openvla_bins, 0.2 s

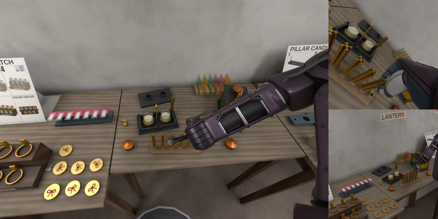R 103 98 547, 14 64 75, 2 -76 65, 4, tips 12 27 105, 13 49 106, 6 37 61, -8 34 54, -18 33 49. Base. Head 4 50. Camera 591, 0 -65 -76

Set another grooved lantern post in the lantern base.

129 111 116 128 127 127 0 128 130 127 128 126 128 128 128 127 128 128 127 128 128 128 128 128 128 128 128
